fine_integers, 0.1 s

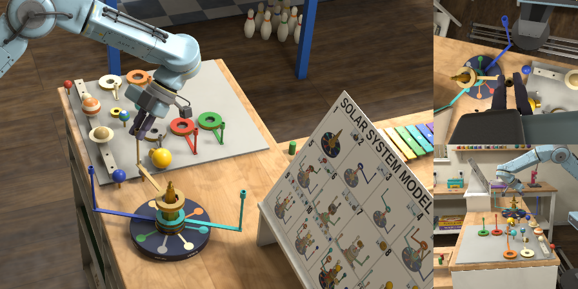R 549 -33 194, -59 -27 -76, -42 91 -1, 12. Base. Camera 239 -1226 1236, 29 70 -66, 94 -35 4
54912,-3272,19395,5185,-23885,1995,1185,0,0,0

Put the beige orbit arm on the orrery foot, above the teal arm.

54909,-3271,16897,5194,-23909,2021,7,-1,3,0
